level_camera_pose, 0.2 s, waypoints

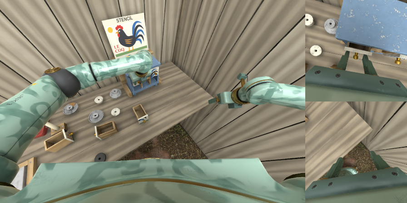R 351 442 302, 0 91 42, 100 -1 2, 82. L -86 448 456, -22 91 35, 85 0 52, 40. Base. Camera 1454, 0 83 56, 100 0 0
R588611326500591542600499502082 L478612364478591535585500552040 B500500500

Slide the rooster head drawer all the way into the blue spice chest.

L477612366478591536585500552040
